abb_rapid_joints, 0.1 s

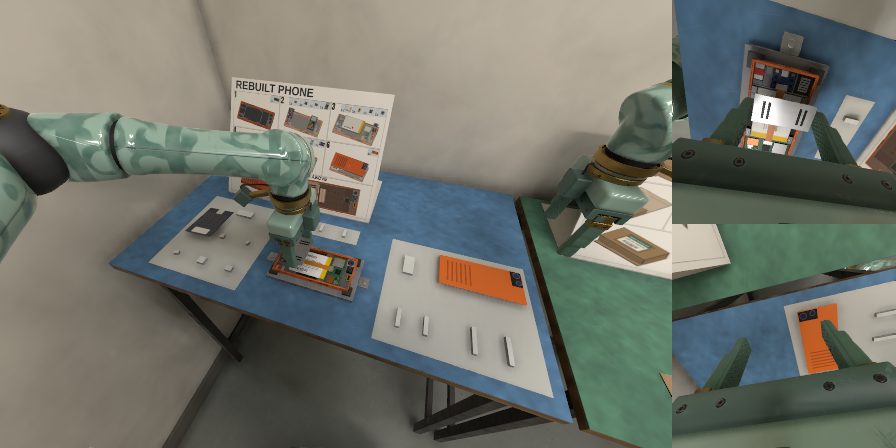R joints 123 56 -115 92 -109 101 -77, 528 -352 127, 0 0 -100, -98 18 0, 84. L joints 106 32 -105 104 121 -93 -1, 484 129 52, -1 0 -100, 99 -16 0, 70. Torso joints 271. Base. Head 8 46. Camera 174 11 455, 69 9 -72, 13 -99 0
T_ROB_R: MoveAbsJ [122.8,55.7,-114.9,92.3,-109.1,100.7,-77.4], vmax, fine, tool0;
T_ROB_R: g_MoveTo 84.5;
T_ROB_L: MoveAbsJ [106.5,32.3,-104.6,103.6,120.6,-93.0,-1.4], vmax, fine, tool0;
T_ROB_L: g_MoveTo 70.1;
Set_torso [271.1];
Set_base [0.0,0.0,0.0];
Set_head [7.6,45.9];

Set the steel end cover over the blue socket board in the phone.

T_ROB_R: MoveAbsJ [122.8,55.7,-115.0,92.3,-109.1,100.7,-77.5], vmax, fine, tool0;
T_ROB_L: MoveAbsJ [105.0,36.0,-105.0,105.6,118.1,-92.4,-3.6], vmax, fine, tool0;
T_ROB_L: g_MoveTo 66.3;
